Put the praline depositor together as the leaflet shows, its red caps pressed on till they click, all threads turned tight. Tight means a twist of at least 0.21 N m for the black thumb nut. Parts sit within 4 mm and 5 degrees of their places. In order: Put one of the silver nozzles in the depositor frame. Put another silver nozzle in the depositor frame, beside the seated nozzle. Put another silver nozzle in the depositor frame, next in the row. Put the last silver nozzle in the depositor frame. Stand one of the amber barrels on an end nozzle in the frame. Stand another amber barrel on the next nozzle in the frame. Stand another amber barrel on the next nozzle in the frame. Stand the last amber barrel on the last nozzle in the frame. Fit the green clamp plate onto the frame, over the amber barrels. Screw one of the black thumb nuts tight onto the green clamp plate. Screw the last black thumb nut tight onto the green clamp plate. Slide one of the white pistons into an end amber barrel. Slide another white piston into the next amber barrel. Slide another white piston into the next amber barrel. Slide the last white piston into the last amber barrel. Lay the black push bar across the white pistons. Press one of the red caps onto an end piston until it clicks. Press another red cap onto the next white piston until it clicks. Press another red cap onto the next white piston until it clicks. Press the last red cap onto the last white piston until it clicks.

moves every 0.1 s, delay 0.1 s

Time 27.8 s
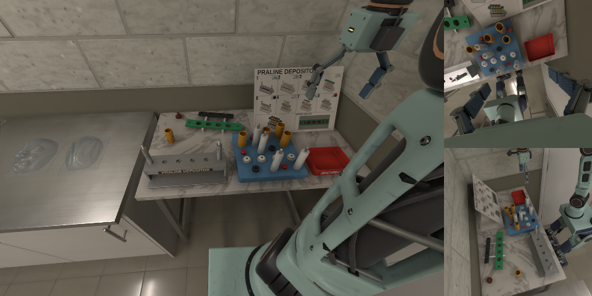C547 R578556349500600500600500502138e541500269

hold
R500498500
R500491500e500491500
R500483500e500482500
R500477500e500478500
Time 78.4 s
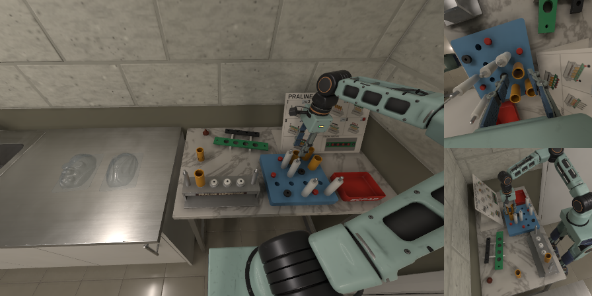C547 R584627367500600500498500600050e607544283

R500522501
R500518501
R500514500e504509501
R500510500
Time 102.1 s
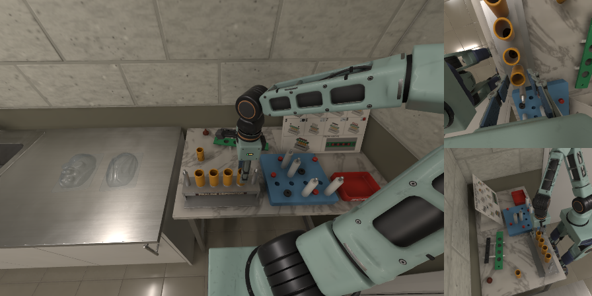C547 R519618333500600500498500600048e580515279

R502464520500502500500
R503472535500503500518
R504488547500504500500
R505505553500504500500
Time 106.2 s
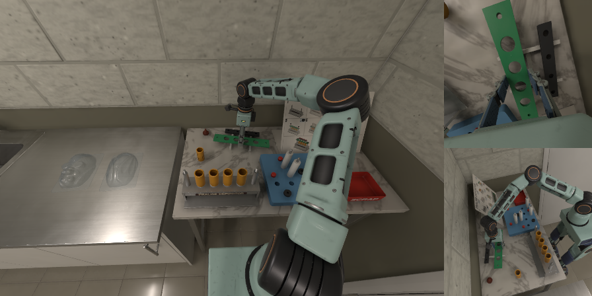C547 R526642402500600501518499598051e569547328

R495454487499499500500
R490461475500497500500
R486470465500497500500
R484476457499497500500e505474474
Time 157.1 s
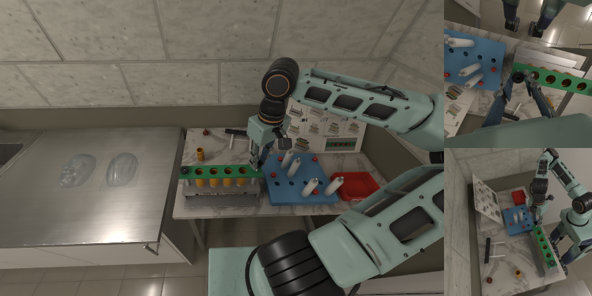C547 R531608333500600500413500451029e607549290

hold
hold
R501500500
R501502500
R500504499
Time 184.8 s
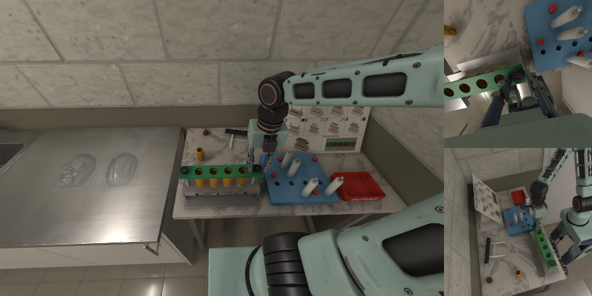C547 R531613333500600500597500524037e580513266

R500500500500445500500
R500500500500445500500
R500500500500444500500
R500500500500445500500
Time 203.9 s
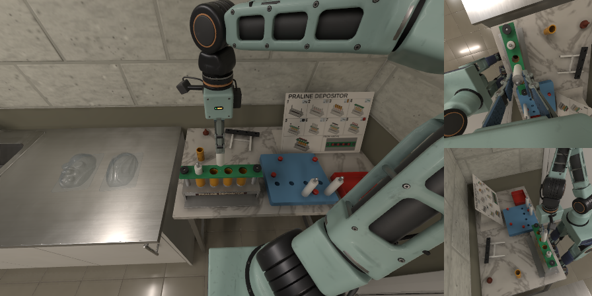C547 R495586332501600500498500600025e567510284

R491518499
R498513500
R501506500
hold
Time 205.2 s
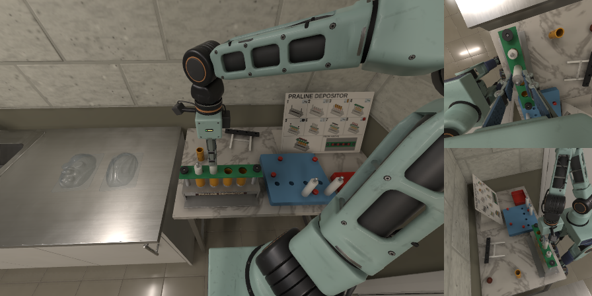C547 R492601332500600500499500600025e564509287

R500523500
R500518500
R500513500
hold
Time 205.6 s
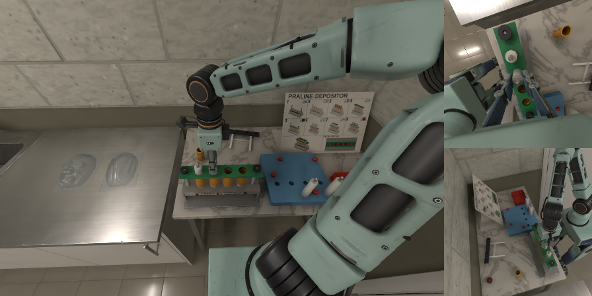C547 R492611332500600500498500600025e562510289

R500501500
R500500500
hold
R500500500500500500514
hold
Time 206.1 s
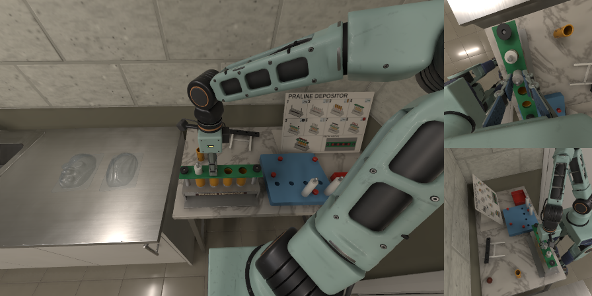C547 R492612332500600500498500600025e562510289

hold
hold
R500497500
R502486500
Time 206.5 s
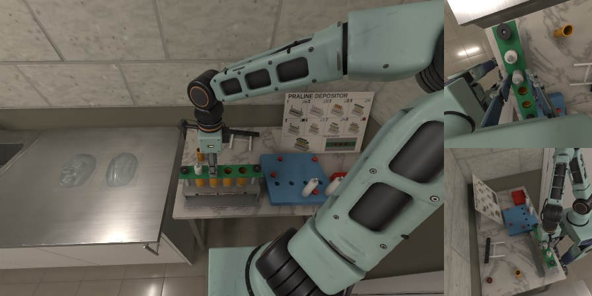C547 R492612332500600500498500600039e562510289

R507474499
R523469498
R540472498500500500503
R551482498
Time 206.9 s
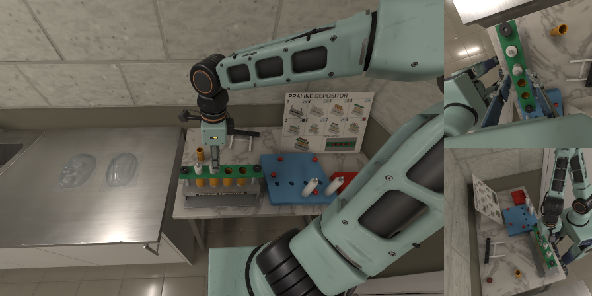C547 R499601332500600501499499600039e573512282

R554491497
R557497496
R557501496
R556503496
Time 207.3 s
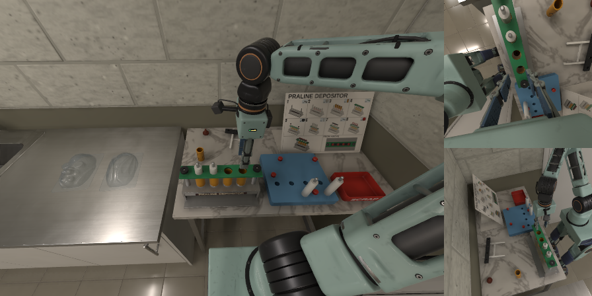C547 R523597330499600501499499600042e592522271

R556505496
R557506496
R557507496
R556508497
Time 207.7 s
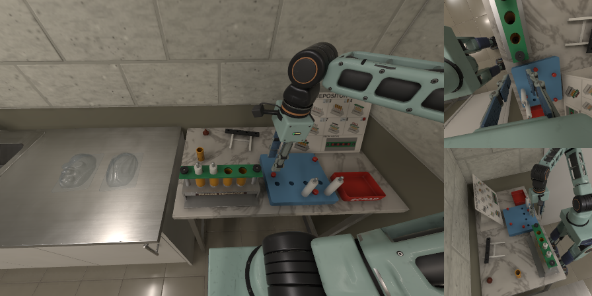C547 R548599328499600501499499600042e604534257

R556509497
R554511497
R553513497
R546515497
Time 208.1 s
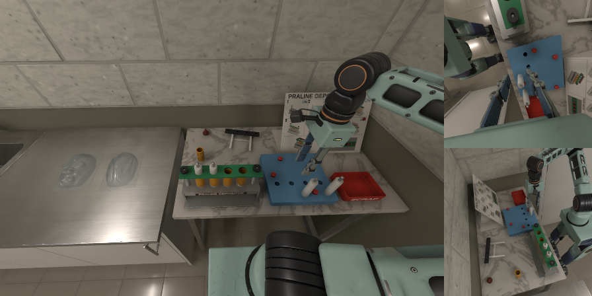C547 R571603327499600501499499600042e610544246

R535518498
R519518499
R507517500
R501510500
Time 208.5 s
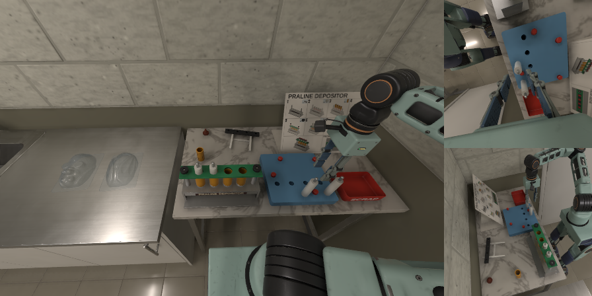C547 R584610326499600500499500600042e612549243

R499504500500500500500
hold
R500500500
R500502500
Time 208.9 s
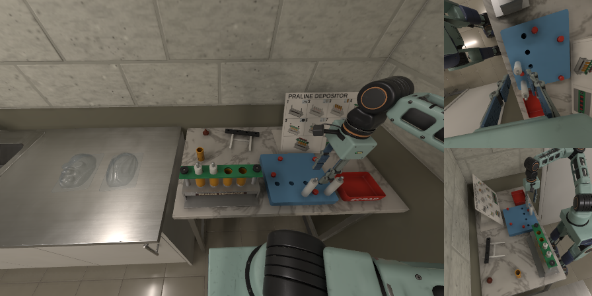C547 R584612326499600500499500600042e612549243

R500513499500499500500
R500524500
R500529500
R500527500
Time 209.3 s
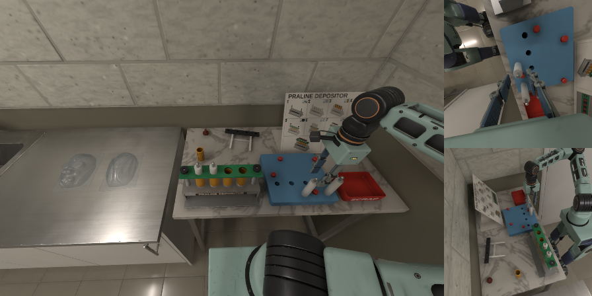C547 R584621326499600500498500600042e614552243

R500521500500500499500
R500514500
R500507500
hold
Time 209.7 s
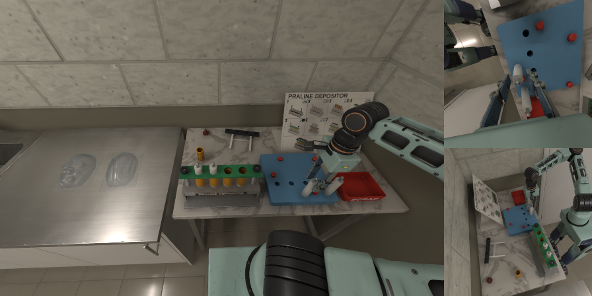C547 R584628326500600500498500600042e615554244

hold
R500499500500500500478
hold
hold
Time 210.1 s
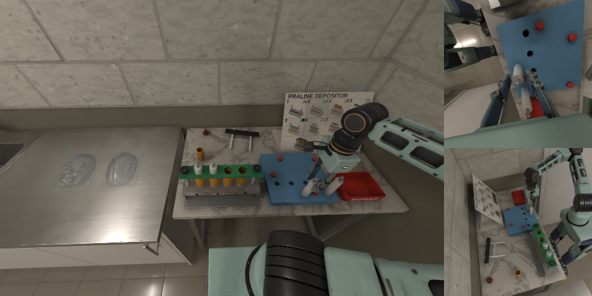C547 R584627326500600500498500600030e615554244

hold
hold
hold
R500498500500500500492
R500488500e499498500
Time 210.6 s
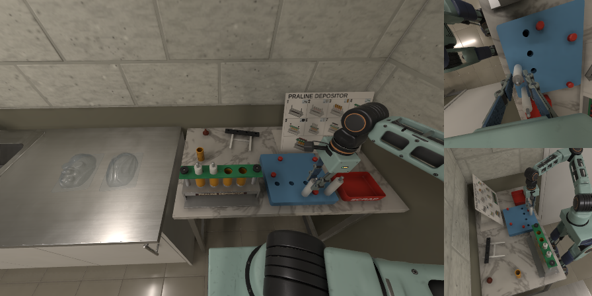C547 R584627326500600500498500600025e615554244

R499474500e497493499
R495461500e493485501
R489453501e491480503
R481453502
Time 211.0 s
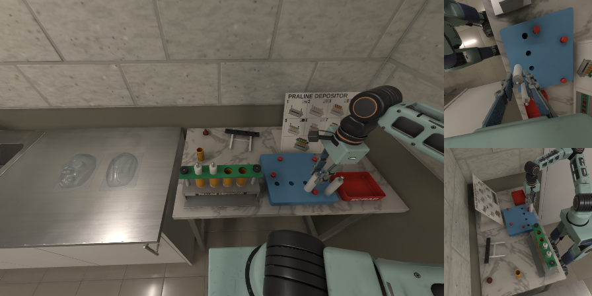C547 R582612326500600500498500600025e612548244

R473456502
R465461503
R461468503
R457475503
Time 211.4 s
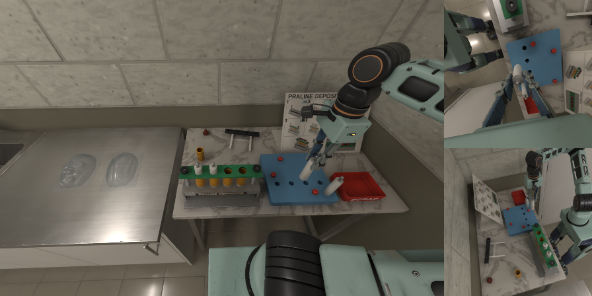C547 R567595327501600500498500600025e606537250

R453479504
R450483504
R449487504
R449490504
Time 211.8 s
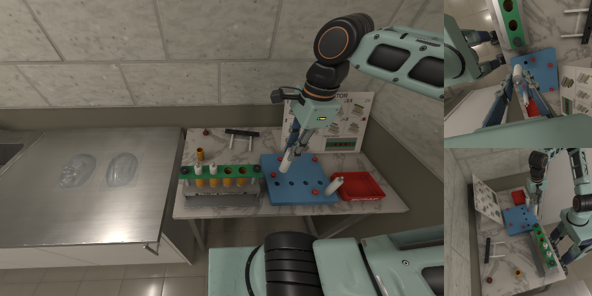C547 R546587329501600500498500600025e597526259

R450492504
R449494504
R449496504
R449499504
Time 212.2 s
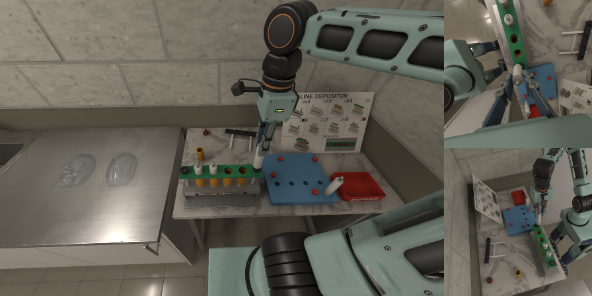C547 R523584331501600500498500600025e585517270

R453503504
R464509503e474487512
R474516503e480491508
R487518501e491496505
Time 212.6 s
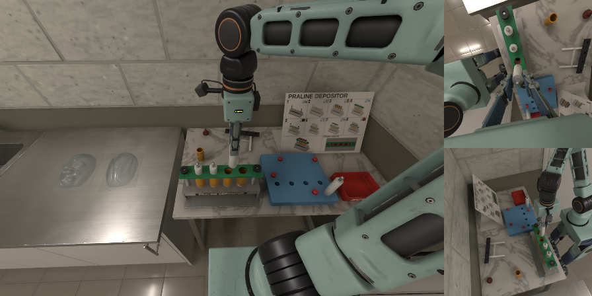C547 R506587332501600500498500600025e573510276

R497515501e498499502
R501508501
R501503500
hold
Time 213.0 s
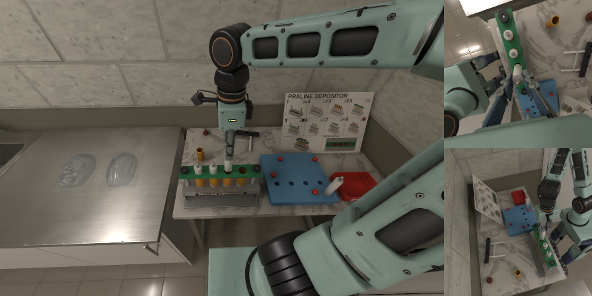C547 R505592332500600500498500600025e572510277

hold
R500502500
R500505500
R500512500
R500519500500500501500
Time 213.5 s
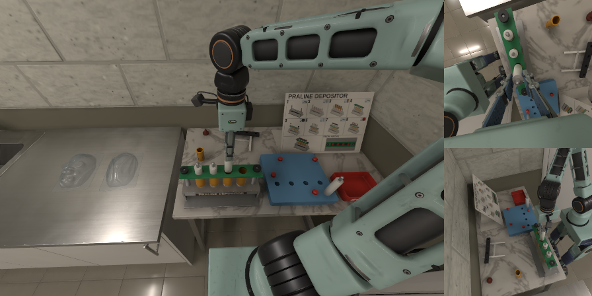C547 R505594332500600500498500600025e572510277

R500524500
R500526500
R500525500
R500524500
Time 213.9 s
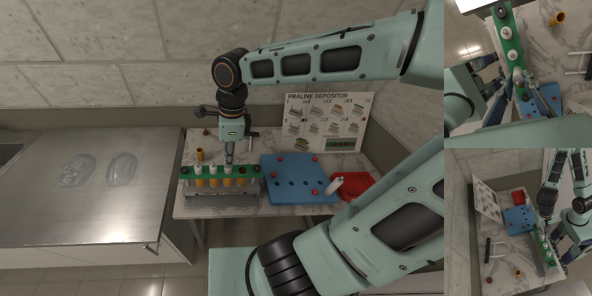C547 R505605332499600500498500600025e571510280

R500518500
R500512500
R500506500
R500502500
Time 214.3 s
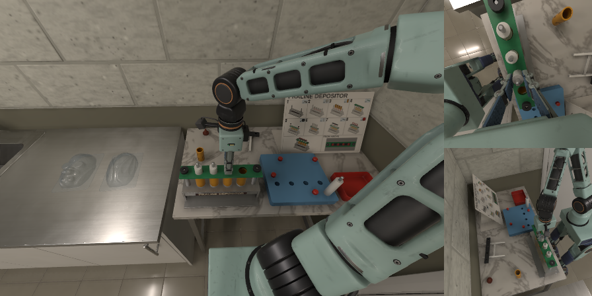C547 R505612332499600500498500600025e570510281

hold
hold
R500501500500500500514
hold
hold
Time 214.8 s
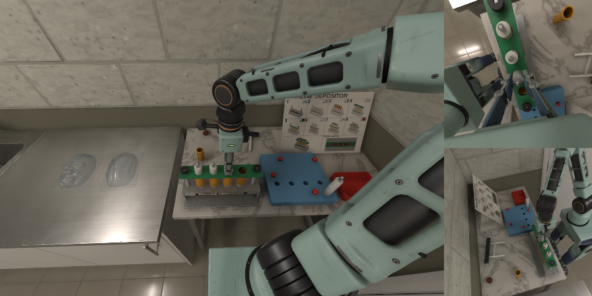C547 R505612332499600500498500600032e569510281

hold
hold
hold
R501492500
R503479500
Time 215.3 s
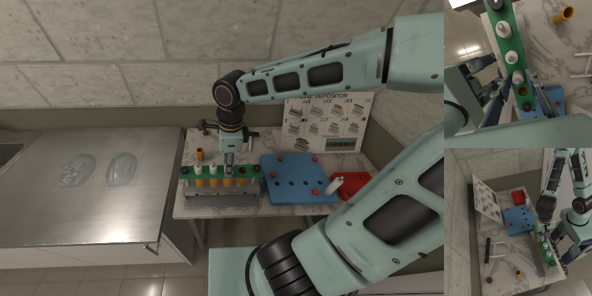C547 R505612332499600500498500600039e570510281

R515471499500500500503
R532472499
R546477498
R553485497
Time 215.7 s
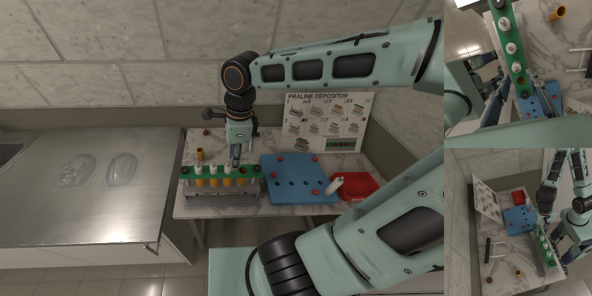C547 R515600332499600501498499600042e582515273

R555493497e531519472
R555498497
R556500497
R557502498
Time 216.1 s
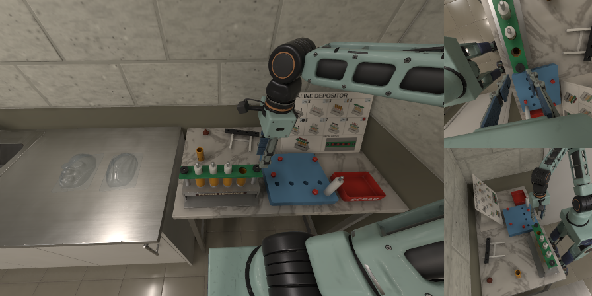C547 R538597331498600500498500600042e596524260

R556504498
R556505497
R557506497
R555507497
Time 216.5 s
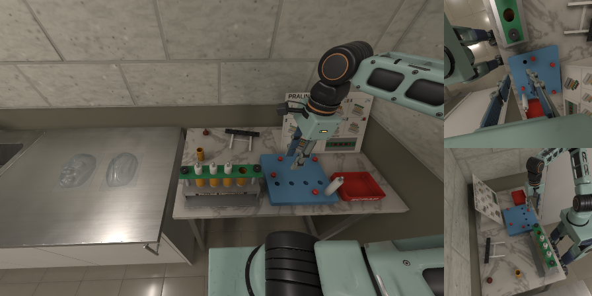C547 R563598329498600500498500600042e604534250

R555508498
R556508497
R554509498
R553511498
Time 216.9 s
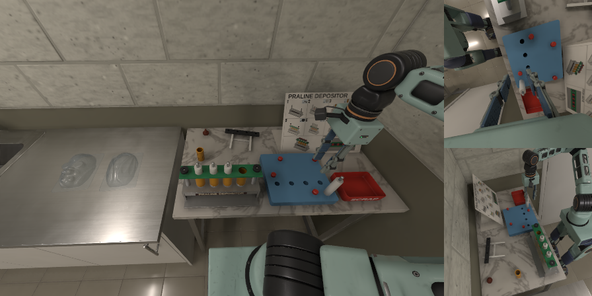C547 R587602328498600500498500600042e608542242

R547513498
R540516498
R526517499
R511517500
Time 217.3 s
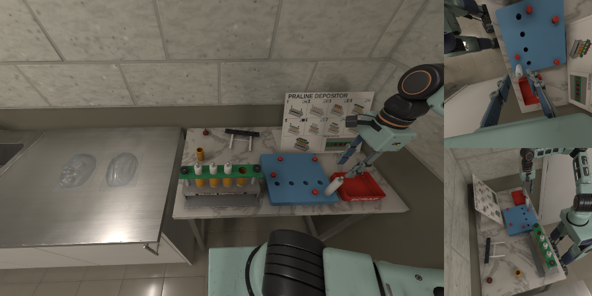C547 R606608327498600500498500600042e611547240

R503513500
hold
hold
R499500500
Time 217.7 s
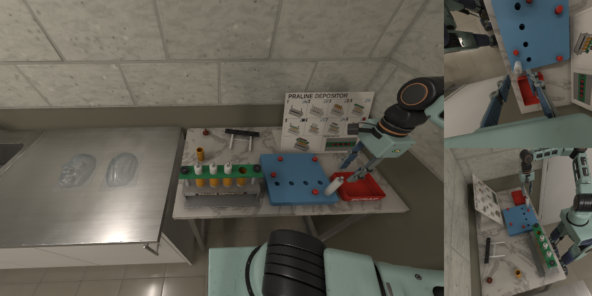C547 R607612327499600500498500600042e611548240

hold
R500507500e503505500
R500519500500500499500e505510499
R500528500e505511499
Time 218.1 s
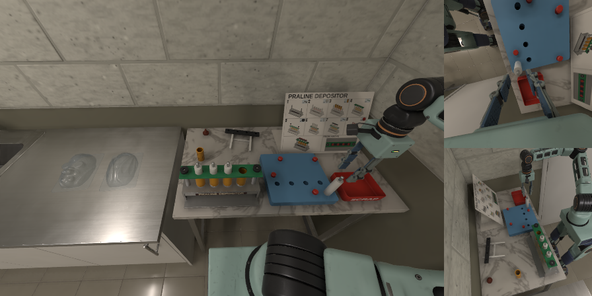C547 R607614327499600500498500600042e612551240

R500529500e505512499
R500524500e505511500
R500517501
R499510500
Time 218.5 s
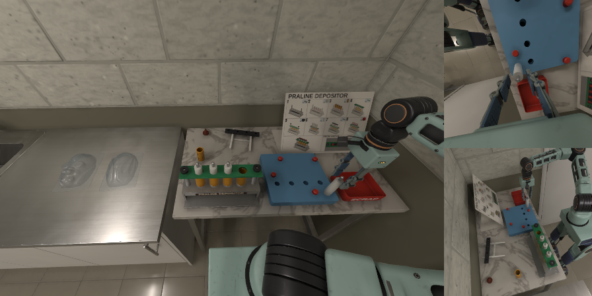C547 R607626327500600500498500600042e614555240

R500504500
hold
R500500500
R500500500500500500478
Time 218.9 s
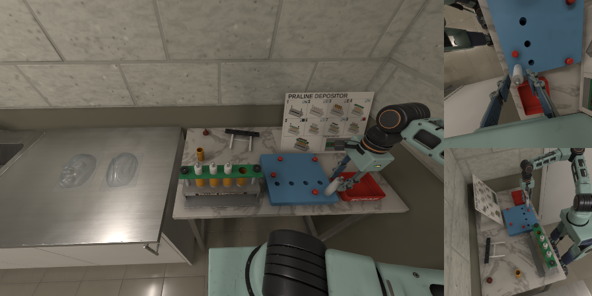C547 R607628327500600500498500600042e615555240

hold
R500500500
hold
hold
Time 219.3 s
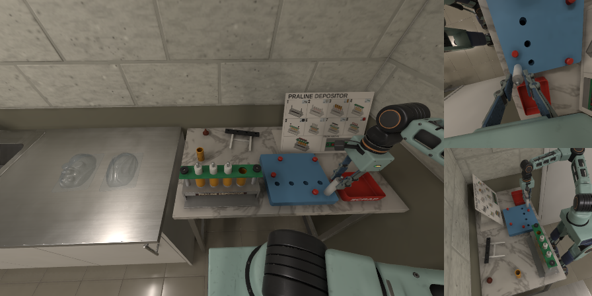C547 R607628327500600500498500600026e615555240

hold
R499493500500500500492
R496481500
R487471501
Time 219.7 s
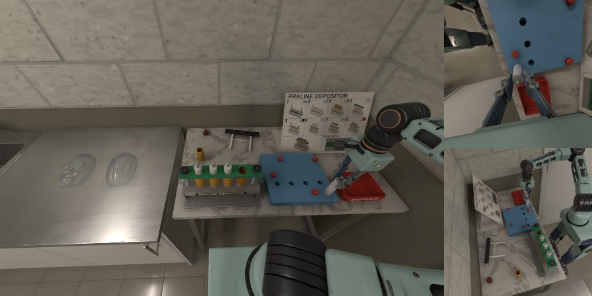C547 R607625327500600500498500600025e613553240

R472466502e492482504
R462466502e492481507
R457469502e491479509
R455472502e490479511
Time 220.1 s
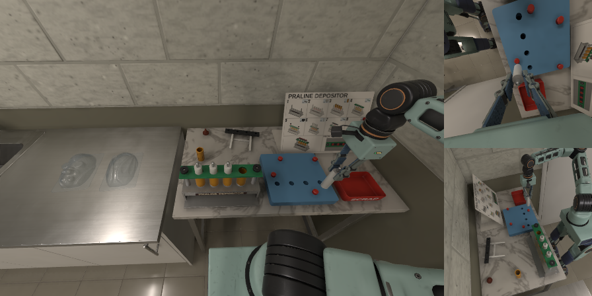C547 R594611328501600500498500600025e610544242

R453473503e490480513
R452474503
R453476503
R452477504
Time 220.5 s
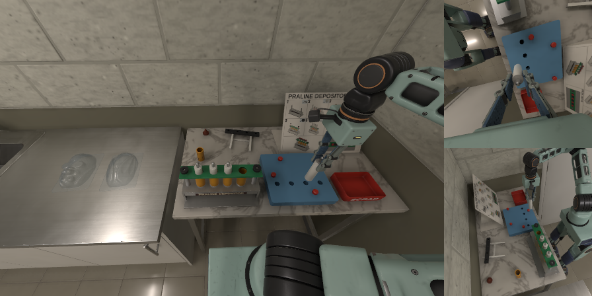C547 R573599329501600500498500600025e604535249

R452478504
R451478503
R451479503
R450481503
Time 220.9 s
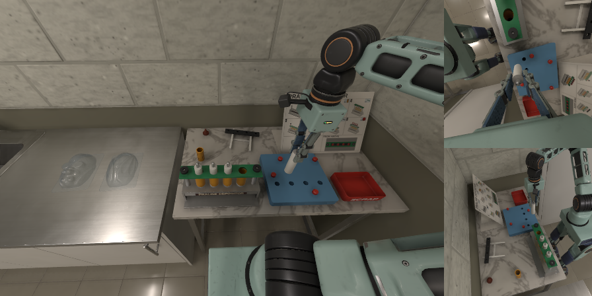C547 R552590330501600500498500600025e596525257

R449482504
R450487504
R451494503
R457504503
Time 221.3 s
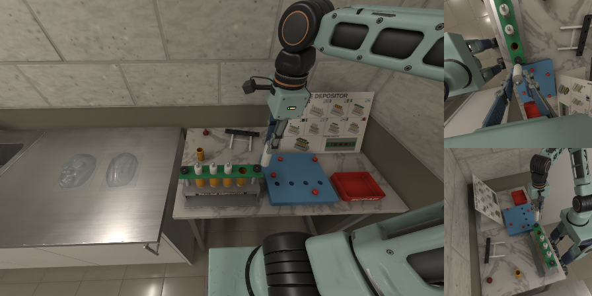C547 R530583332501600500498500600025e585516267

R469516502e482489510
R484521501
R495519500
R500513500
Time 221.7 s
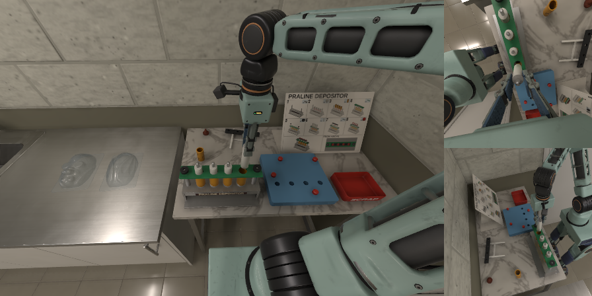C547 R518589333501600500498500600025e579513270

hold
R500501500
hold
hold
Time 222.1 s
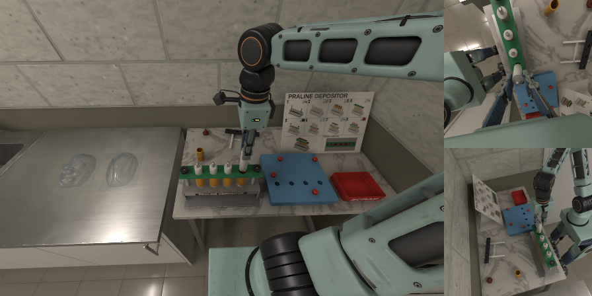C547 R518592333500600500498500600025e580513271

R501502500
R501506500501501501500
R501513500
R501519500
R500523500
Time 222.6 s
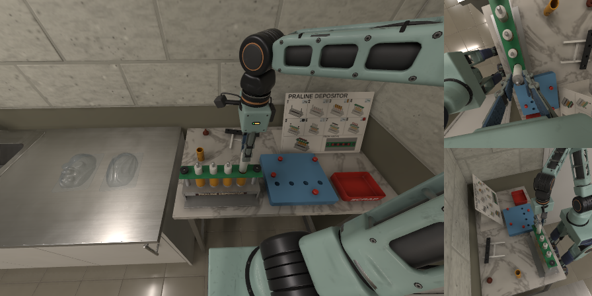C547 R519596333499600501499499600025e580513271

R499526500
R500525500
R500523500
R500519500
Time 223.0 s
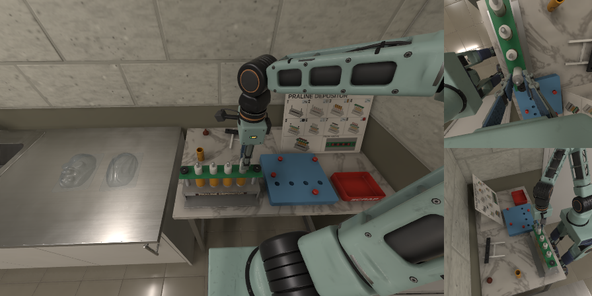C547 R519607333499600501498499600025e579513274

R500513500
R500506500
hold
hold
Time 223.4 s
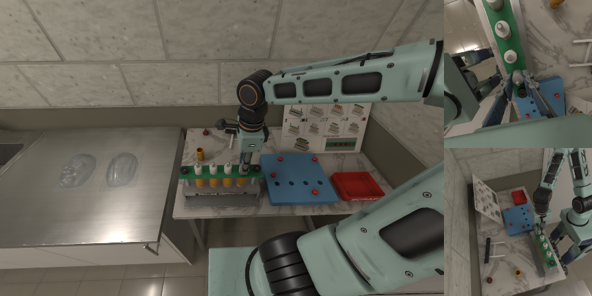C547 R519612333499600501498499600025e579513275

R500501500500500500514
hold
R500500500
hold
